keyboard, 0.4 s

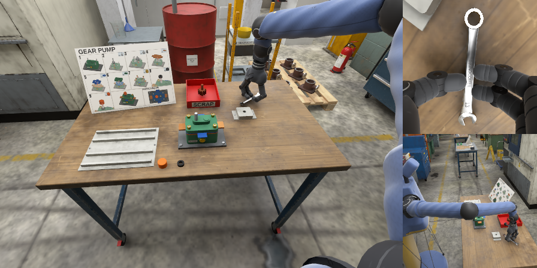R 266 574 843, 0 100 1, -63 -1 78, 7, tips 0 -16 158, 15 13 159, -15 13 159. Base. Head -12 45. Camera 585, 0 71 71, 100 0 0

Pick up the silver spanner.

> a37 r62 s23 q5 x7 thumb 0 1 0 middle 0 -1 0
